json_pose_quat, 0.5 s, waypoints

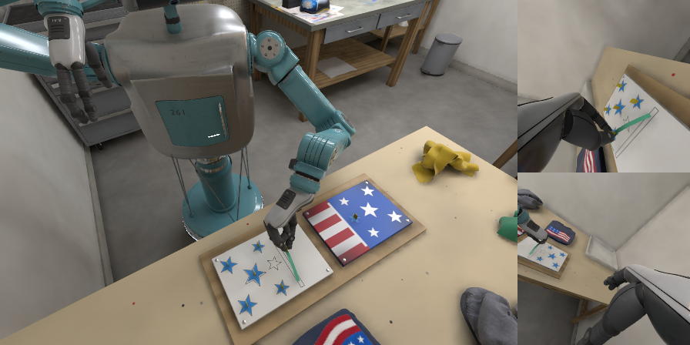R 359 -130 354, 0 0 -100, 100 0 0, 96, tips 15 -12 123, 21 106 124, 4 106 125. L 584 214 84, 42 10 -90, -46 88 -12, 0, tips 15 -40 124, 17 -51 124, 7 -45 62. Camera 826 137 615, -66 6 -75, 12 99 -2
{"right": {"position": [0.359, -0.130, 0.354], "rotation": [0.000, -0.707, -0.707, 0.000], "gripper": 0.096, "thumb": [0.015, -0.012, 0.123], "index": [0.021, 0.106, 0.124], "middle": [0.004, 0.106, 0.125]}, "left": {"position": [0.584, 0.214, 0.084], "rotation": [0.223, -0.245, 0.944, -0.004], "gripper": 0.000, "thumb": [0.015, -0.040, 0.124], "index": [0.017, -0.051, 0.124], "middle": [0.007, -0.045, 0.062]}}

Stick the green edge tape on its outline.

{"right": {"position": [0.359, -0.130, 0.353]}, "left": {"position": [0.584, 0.213, 0.044], "rotation": [0.225, -0.277, 0.934, 0.016], "thumb": [0.017, -0.050, 0.121], "index": [0.019, -0.043, 0.120]}}
